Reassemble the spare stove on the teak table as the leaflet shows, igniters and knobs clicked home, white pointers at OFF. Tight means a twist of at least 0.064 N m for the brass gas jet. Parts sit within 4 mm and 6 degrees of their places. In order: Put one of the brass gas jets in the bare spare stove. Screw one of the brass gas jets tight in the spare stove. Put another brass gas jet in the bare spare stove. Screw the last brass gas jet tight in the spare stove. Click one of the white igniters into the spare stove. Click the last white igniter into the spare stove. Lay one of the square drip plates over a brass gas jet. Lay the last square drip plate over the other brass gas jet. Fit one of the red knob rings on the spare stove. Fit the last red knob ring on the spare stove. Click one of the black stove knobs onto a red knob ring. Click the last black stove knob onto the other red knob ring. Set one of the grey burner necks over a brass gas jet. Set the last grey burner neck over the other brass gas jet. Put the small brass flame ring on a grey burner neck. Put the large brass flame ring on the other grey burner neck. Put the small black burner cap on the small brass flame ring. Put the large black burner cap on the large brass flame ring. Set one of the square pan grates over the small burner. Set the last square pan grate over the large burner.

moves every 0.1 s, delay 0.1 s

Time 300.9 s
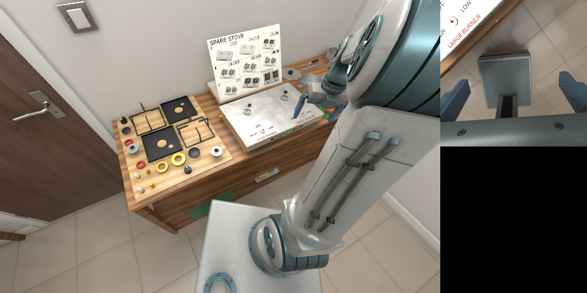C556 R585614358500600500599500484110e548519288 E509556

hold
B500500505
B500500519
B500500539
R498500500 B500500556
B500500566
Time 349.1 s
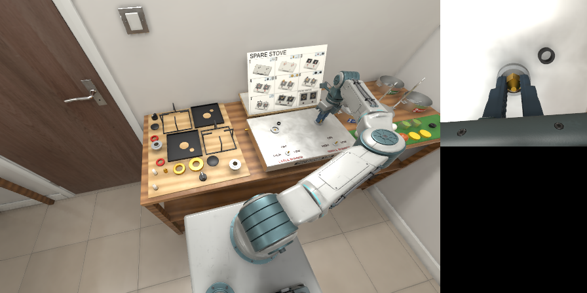C554 R631660408501600500596499530015e614599321 E486554

R499500499500557501500e499497500
R499500499500556501500
R499500499500556501500e499497500
R498500499500557501500
R498500499501557501500e501498500
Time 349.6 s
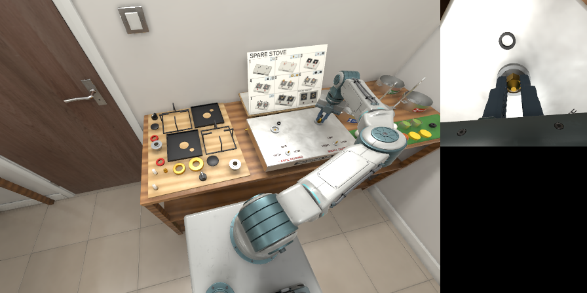C554 R631660408501600500575499434015e613597321 E486554

R498500499501557501500
R498500499501556502500
R498500500500556502500e498496501
R498500500500557501500
R498500500500557501500e499497500
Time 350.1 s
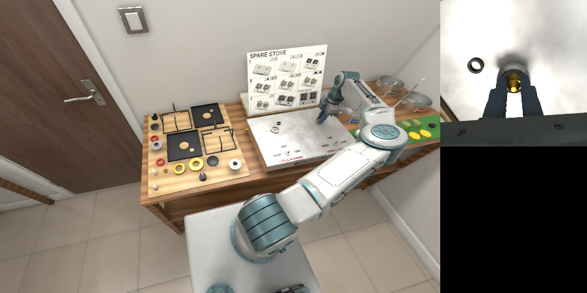C554 R631660408500600500483500401015e612595321 E486554

R498500500500556501500
R498500500500556501500e498495500
R499500500500557501500
R499500500500555501500e498496500
R499500500500538501500
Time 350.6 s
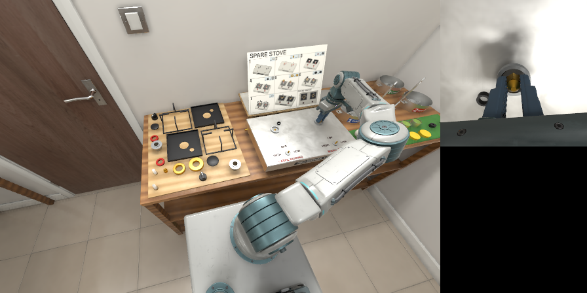C554 R631660408500600500407500463015e611592322 E486554

R499500500500517501500
hold
hold
R499500500500500500511
hold
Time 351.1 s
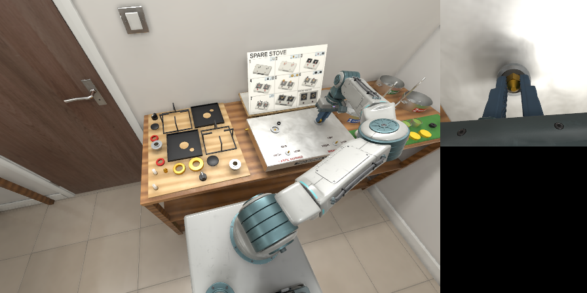C554 R631660408500600500400500497015e611591322 E486554

R499500500500498500500
R500500500500481500500
R500500500500460500500e502505498
R500499500500448500500
R500499500500445500500e503508498
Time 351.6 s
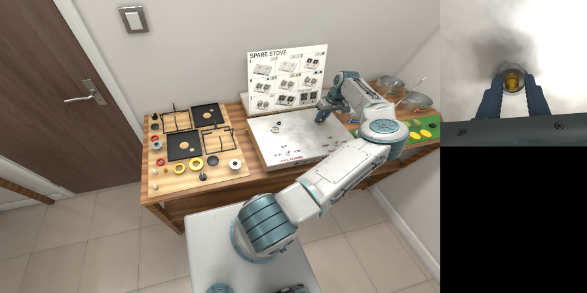C554 R631660408500600500404500470026e611591322 E486554

R500500500500444500500
R500501500500444500500e502507498
R500499500500444500500
R500500500500444500500e501505498
R500500500500444500500
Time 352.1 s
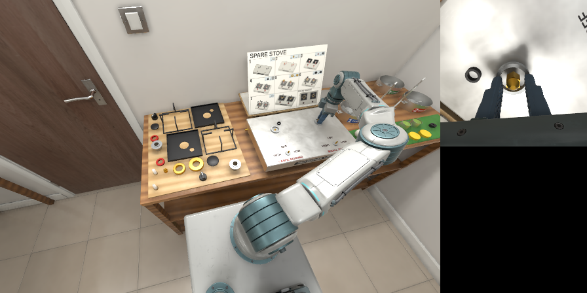C554 R631660408500600500474500404026e612594321 E486554

R500500500500444499500e502507498
R500499500500445499500
R500500500500445500500
R500500500500444500500e501504500
R499500500500444500500
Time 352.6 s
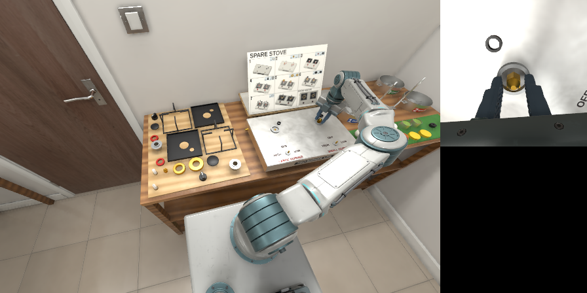C554 R631660408500600500567500426026e613597321 E486554

R500500500500444499500e501505499
R500499500500444499500
R500500500500444500500e501506499
R500499500500444500500
R500500500500444499500e501505499
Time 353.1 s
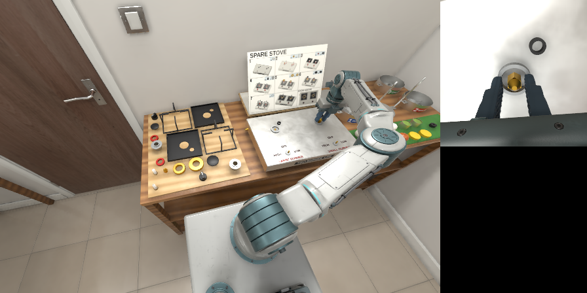C554 R631660408500600500598500518026e613599321 E486554

R500500500500444499500
R500500500500445500500
R500499500500445500500e500502499
R500500500500444499500
R500500500500444499500e501505499
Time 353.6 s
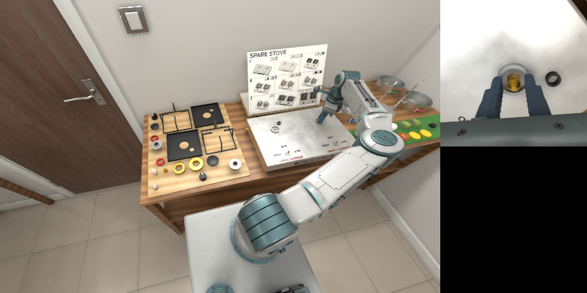C554 R631660408500600500538500592026e614600321 E486554

R500499500500444500500
R500500500500446500500e500503499
R500501500500462500500
hold
R500499500500497500500
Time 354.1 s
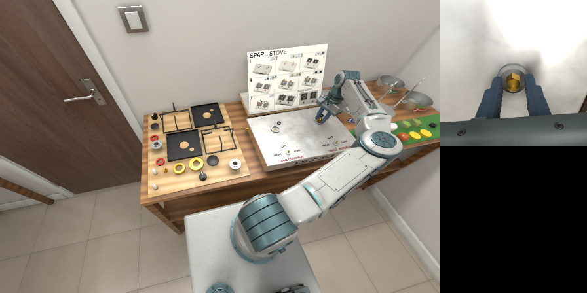C554 R631659408500600500450500586026e614601321 E486554

hold
R500500500501500500474
hold
hold
hold
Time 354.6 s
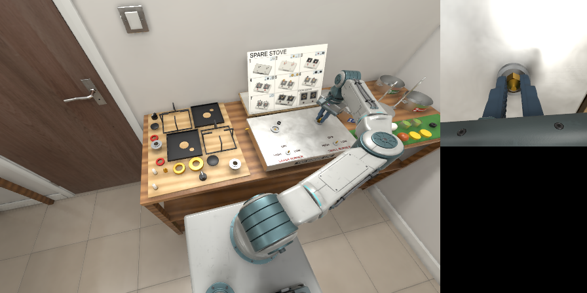C554 R631659408500600500447500585015e614601321 E486554

R500500500500501500500
R500500500500518500500
R500500500500539500500e501501500
R500500500500551500500
R500500500500554501500
R499500500500555501500e499497501
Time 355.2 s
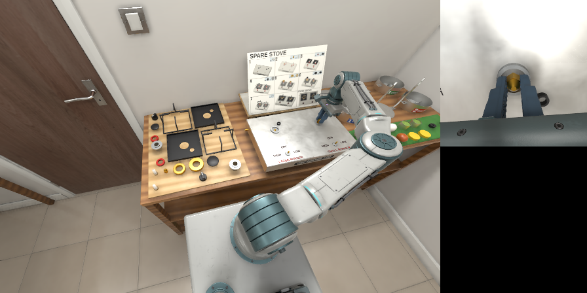C554 R631661408500600500490500600015e614602320 E486554

R499500500500555501500
R499500500500555501500e500500501
R499500499500555501500
R499500499500555501500e500498501
R499500499500554501500
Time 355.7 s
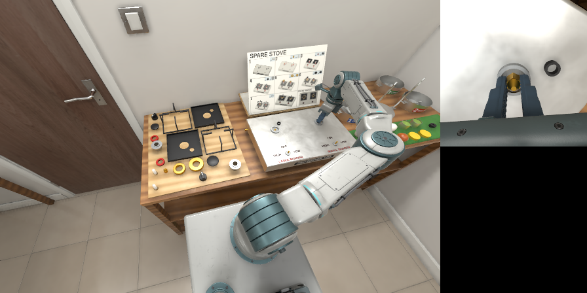C554 R631660408500600500578499563015e614600320 E486554

R499500499500554501500e500499501
R499500499500555501500
R499500499500555501500
R499500499500555502500e499497501
R499500499500555502500
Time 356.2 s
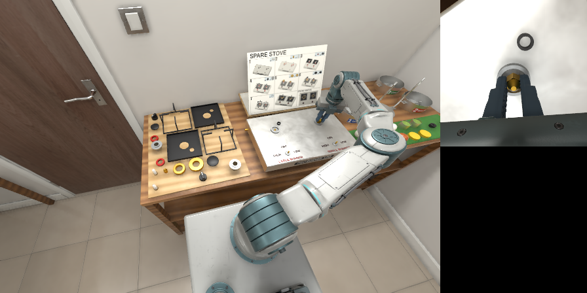C554 R631660408501600500595499470015e613598321 E486554

R498500499500555501500e500500500
R498500499500554501500
R498500499500554501500
R498500499500555501500e499495501
R498500500500555501500
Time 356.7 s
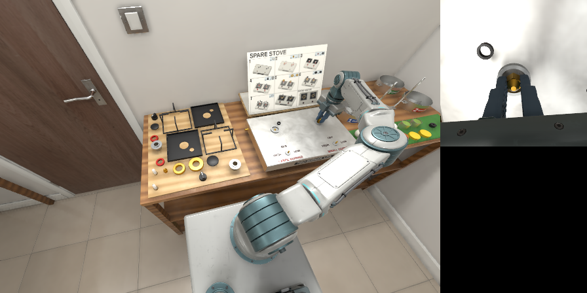C554 R631660408501600500527500404015e613596321 E486554

R498500500500555501500e499498501
R498500500500555501500
R498500500501554501500
R498500500501554501500e499495500
R498500500500555501500
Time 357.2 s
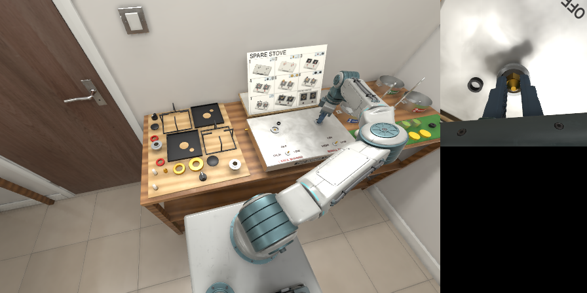C554 R631660408501600500435500424015e612593322 E486554

R499500500500554501500e498496501
R499500500501537501500
R499500500501516501500
hold
hold
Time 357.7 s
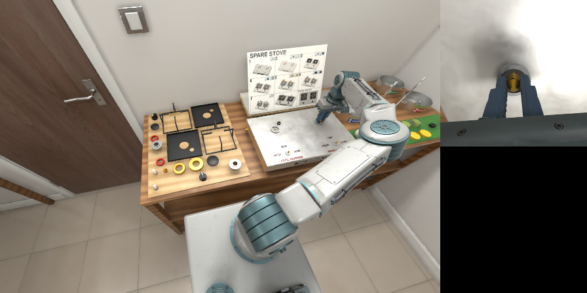C554 R631660408500600500401500487015e611591322 E486554

R499500500500499500511
hold
hold
R500500500
R500500500500499501500
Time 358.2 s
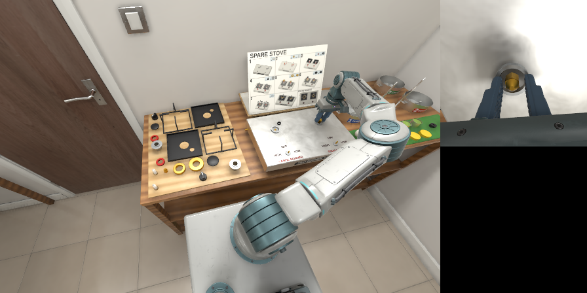C554 R631660408500600500401500487026e611591322 E486554

R500500500500483500500
R500500500500462500500e502506499
R500499500500449500500
R501500500500446500500
R501500500500445499500e502507499
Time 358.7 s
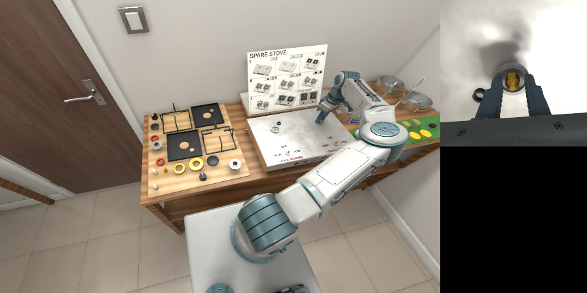C554 R631660408500600500422500437026e612593322 E486554

R500500500500445499500
R501500500500446500500
R500499500500446500500e501504499
R500500500500446499500
R500500500500446499500e502507499
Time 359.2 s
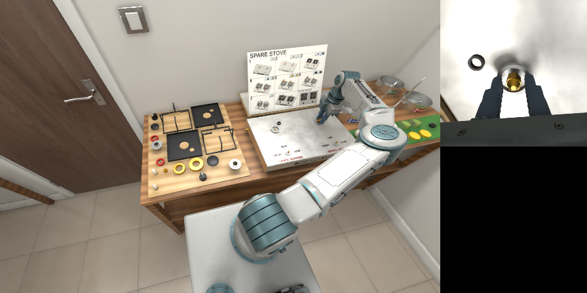C554 R631660408500600500509500400026e613595321 E486554

R500500500500445500500
R500500500500445500500
R500500500500446499500e501504499
R499499500500446499500
R500500500500446500500e501506500
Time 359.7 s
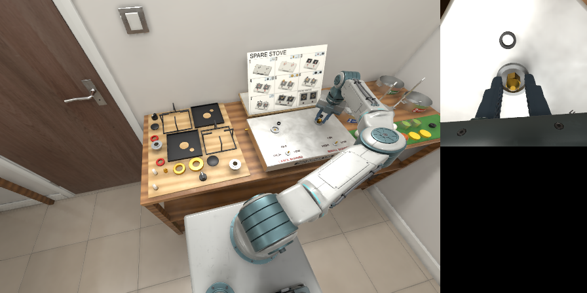C554 R631660408500600500588500452026e613598321 E486554

R500500500500447500500
R500500500500463500500
R500500500500484499500
hold
R500500500500500500500
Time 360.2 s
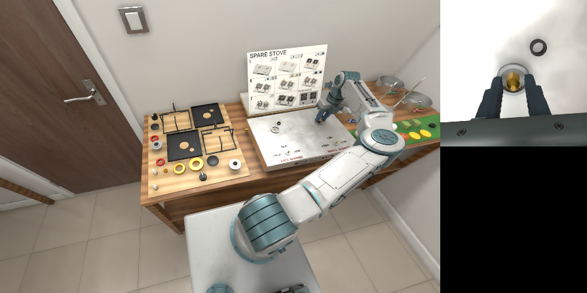C554 R631660408500600500599500513026e613599321 E486554

hold
hold
R499500500500500500474
hold
hold
hold
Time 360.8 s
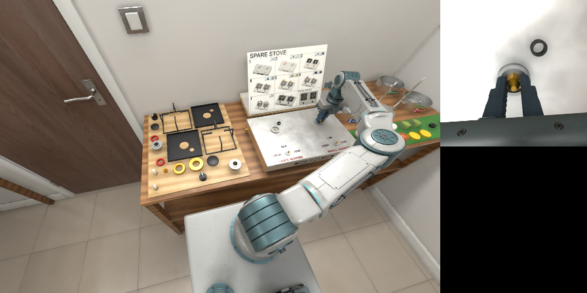C554 R631660408500600500599500513015e613599321 E486554

R500500499500502500500
R500500499500519500500e501502500
R500500499500540500500
R500500499500553501500
R500500499500557501500e500498501
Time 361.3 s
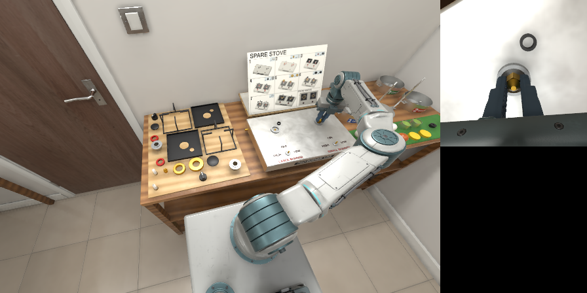C554 R631660408500600500597500476015e613599321 E486554

R500500500500557501500
R500500500500557501500
R500500500500557501500e499497501
R500500500500557501500
R500500500500557501500
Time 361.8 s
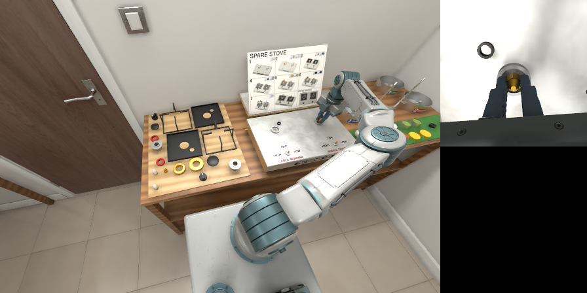C554 R631660408500600500530500404015e613597321 E486554

R500500500500556501500e499496500
R500500500500547500500
R500500500500536500500
R500500500500529500500
R500500500500527500500e500500499
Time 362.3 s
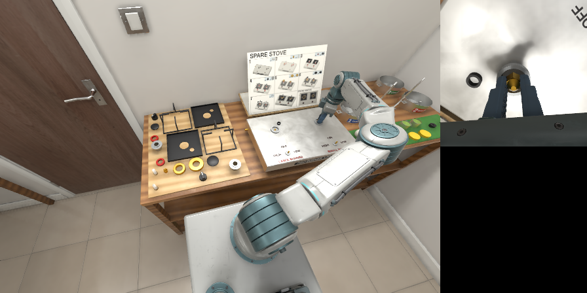C554 R631660408500600500449500414015e612594322 E486554

R500500500500526500500
R500500500500526501500
R500500500500527501500
R500500500500526500500
R500500500500521500500e500500499
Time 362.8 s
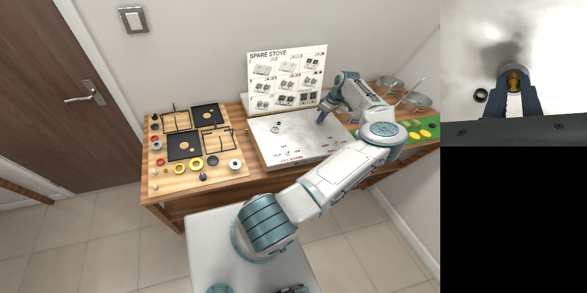C554 R631660408500600500415500447015e612593322 E486554

R500500500500495500500
hold
hold
hold
hold
R500500500500505500500
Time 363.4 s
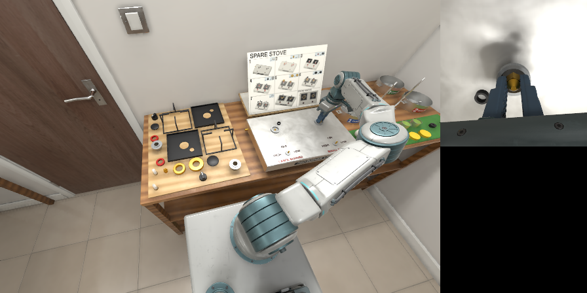C554 R631660408500600500415500448015e612593322 E486554

R500500500500510500500
R500500500500508500500
hold
R500500500500501500500
hold
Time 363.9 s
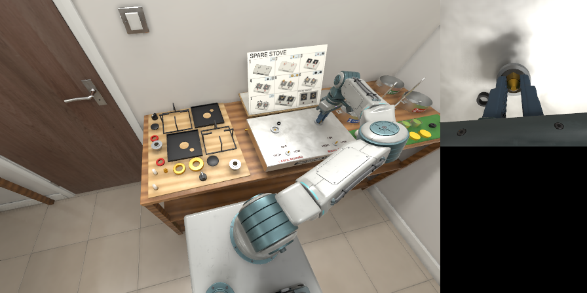C554 R631660408500600500410500456015e612592322 E486554

hold
R500500500500500500511
hold
hold
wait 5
R498482499
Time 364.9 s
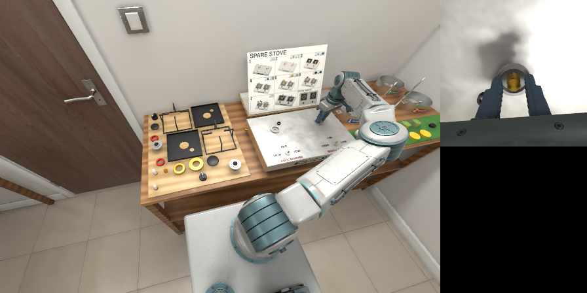C554 R631660408500600500410500456026e612592322 E486554

R493467498500498500500
R478467493500488500500
R461481487500476500500e505482481
R451492483500470500500e508487478
R447498482500468500500e506489481
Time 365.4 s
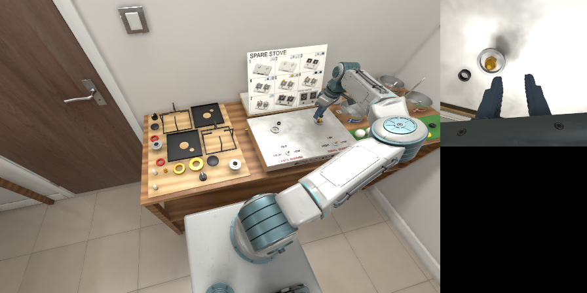C554 R620649404500600500423500437026e612584317 E486554

R445502482500467500500e504491485
R444503482500467501500e503494488
R444502481500467501500e502496492
R444502482500467500500e501497495
R444502482500467500500e499498500
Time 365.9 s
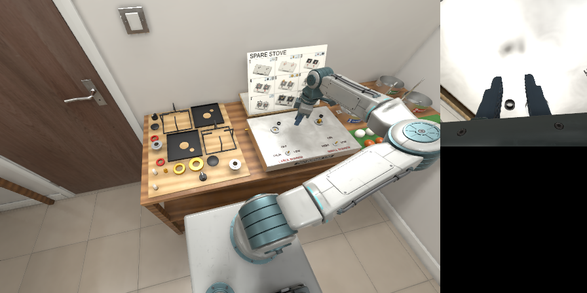C554 R592650394500600500471500404026e614579309 E486554

R445502482499468501500e498499503
R445502481499468501500e497500507
R445502482500467500500e496501510
R445502482500467500500e495502513
R445502481500468501500e493503517
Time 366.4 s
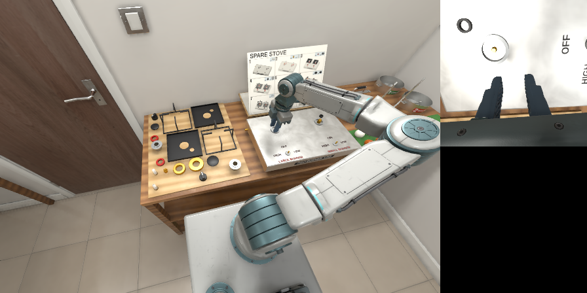C554 R563651385501600500530500405026e613578311 E486554

R445502482500468501500e491503520
R445502482500468500500e487503525
R445502482500468500500e484503528
R445502481500468500500e482503530
R445502481500467500500e479504532
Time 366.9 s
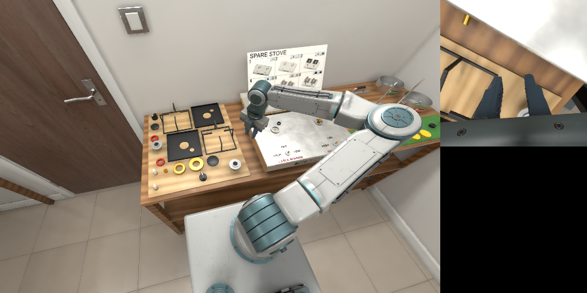C554 R535652375500600500578500437026e607580323 E486554

R445502481500467500500e475505534
R445502482499468500500e471505536
R446503482499468501500e467505536
R446503481500468501500e462507536
R446504481500468500500e460506535
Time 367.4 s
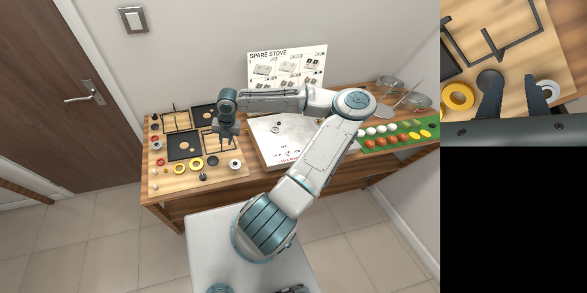C554 R506654366500600500600500492026e593582341 E486554

R445504481500468500500e455506534
R445505482500467501500e450509532
R446505482500467501500e449510529
R446505482500468500500e446509526
R446505481501468500500e443509522
